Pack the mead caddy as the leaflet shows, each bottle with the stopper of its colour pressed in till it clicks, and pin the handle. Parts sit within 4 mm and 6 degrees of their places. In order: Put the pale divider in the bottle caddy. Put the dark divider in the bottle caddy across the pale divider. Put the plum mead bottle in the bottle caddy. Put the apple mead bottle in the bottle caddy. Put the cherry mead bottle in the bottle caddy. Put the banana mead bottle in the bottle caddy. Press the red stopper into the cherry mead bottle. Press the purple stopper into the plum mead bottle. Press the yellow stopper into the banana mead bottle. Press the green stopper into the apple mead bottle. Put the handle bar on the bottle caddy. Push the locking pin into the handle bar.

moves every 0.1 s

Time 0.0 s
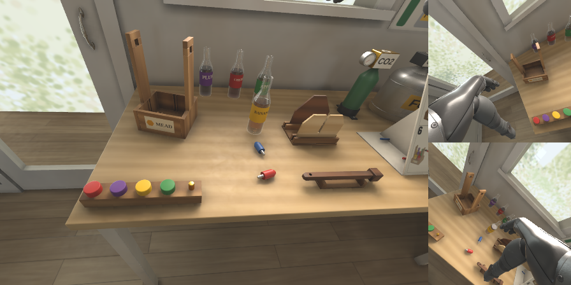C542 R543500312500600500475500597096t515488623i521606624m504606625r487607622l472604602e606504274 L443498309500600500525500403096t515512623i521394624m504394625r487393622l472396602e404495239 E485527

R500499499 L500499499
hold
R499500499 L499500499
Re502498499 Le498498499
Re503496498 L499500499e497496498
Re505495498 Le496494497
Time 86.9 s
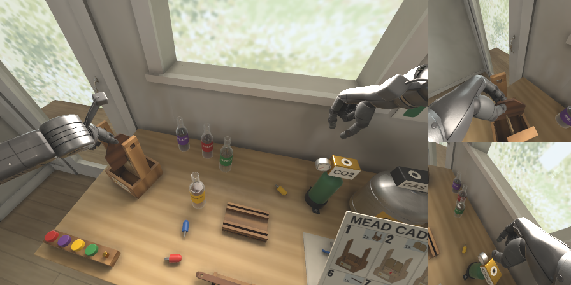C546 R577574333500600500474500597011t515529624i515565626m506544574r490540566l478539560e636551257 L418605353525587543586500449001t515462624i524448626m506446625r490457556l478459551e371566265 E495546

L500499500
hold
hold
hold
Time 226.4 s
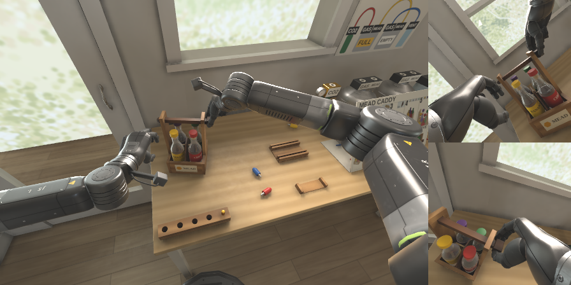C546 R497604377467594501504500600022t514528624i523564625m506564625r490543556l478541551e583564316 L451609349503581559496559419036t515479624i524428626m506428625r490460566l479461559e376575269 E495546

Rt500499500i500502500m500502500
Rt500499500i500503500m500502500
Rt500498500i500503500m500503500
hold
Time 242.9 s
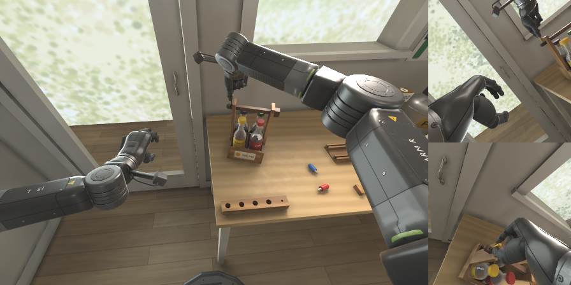C546 R517592400503600503524497597002t515535624i516559626m506544571r491540562l479539557e568550320 L451609348503581559497559419036t515479624i524428626m506428625r490460566l479461559e376575269 E495546

hold
hold
hold
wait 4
R501503499
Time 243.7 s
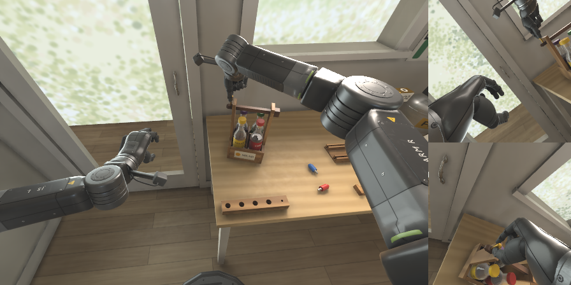C546 R517593400503600503523497597002t515535624i516559626m506544571r491540562l479539557e568551320 L451609348503581559497559419036t515479624i524428626m506428625r490460566l479461559e376575269 E495546

R501508498
R501511498
R501509499
R501508499
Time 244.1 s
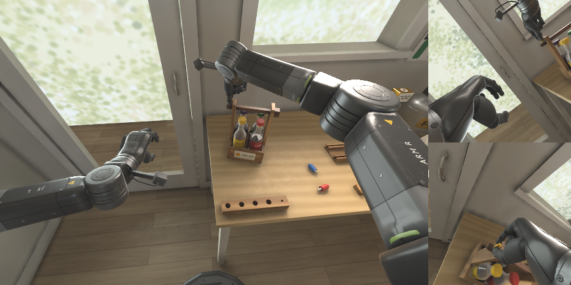C546 R517597400503600503524497597002t515535624i516559626m506544571r491540562l479539557e569553320 L451609348503581559497559419036t515479624i524428626m506428625r490460566l479461559e376575269 E495546

R501506499
R501503499
R501500499
hold
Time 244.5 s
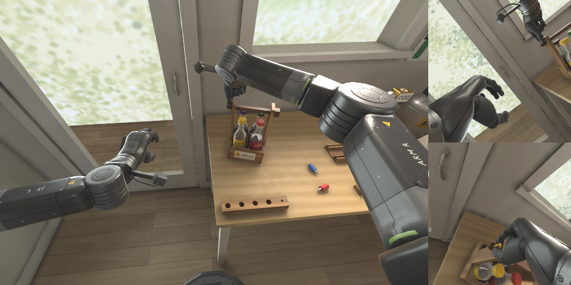C546 R517599400503600503523497597002t515535624i516559626m506544571r491540562l479539557e569554320 L451609348503581559497559419036t515479624i524428626m506428625r490460566l479461559e376575269 E495546

hold
Rt500501500i501498500
Rt500499500i500499500
Ri500501500
Rt500498500i499502500
Rt500498500i499503500
Rt500497500i499503500
Ri500504500m500500501r500500501l500500501
Ri500502500m500500502r500500502l500500502
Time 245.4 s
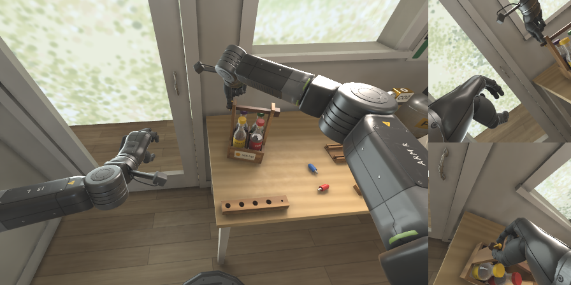C546 R517599400503600503523497597007t515531624i515563626m506544571r491540563l479539557e569554320 L451609348503581559497559419036t515479624i524428626m506428625r490460566l479461559e376575269 E495546

Rt500499500m500500502
Rm500500502r500500502
R500492499t500498500i500502499l500500501
R499481499m500500501e496489501
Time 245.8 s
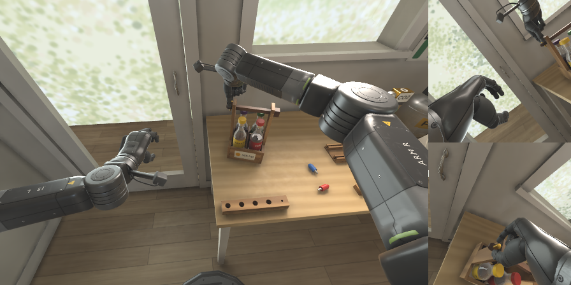C546 R517598400503600503524497597009t515530624i515564626m506544573r491540565l479539559e568554320 L451609348503581559497559419036t515479624i524428626m506428625r490460566l479461559e376575269 E495546

R505473492t500496500i500504500e507485500
R518473478t500491500i500509500e526485495
R530477466t500489500i500511500
R536480461
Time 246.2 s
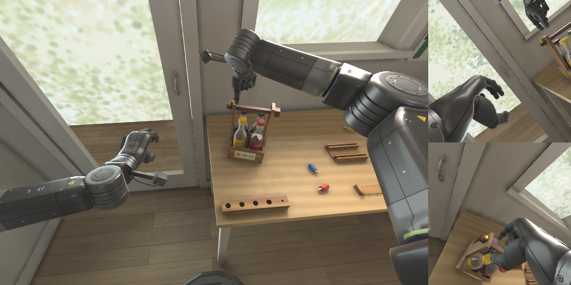C546 R524587390503600503524496597025t515520624i516574625m506544574r491540565l478539559e578548318 L452609348503581559497559419036t515479624i524428626m506428625r490460566l479461559e377575269 E495546

R537480460
R537481460
R535482461e540492479
R534483461e538492477
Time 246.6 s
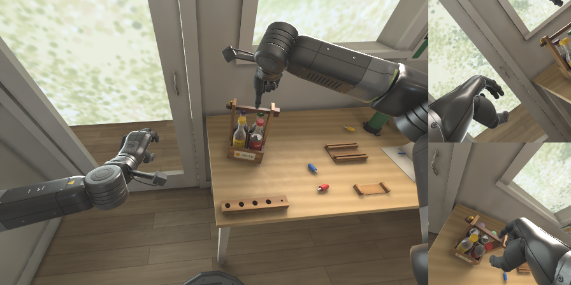C546 R538580375503600504524496597028t515517624i515577625m506544574r491540565l478539559e596546310 L451609349503581559497559419036t515479624i524428626m506428625r490460566l479461559e376575269 E495546

R530484466e532492478
R523488474e523497483
R514493484
hold
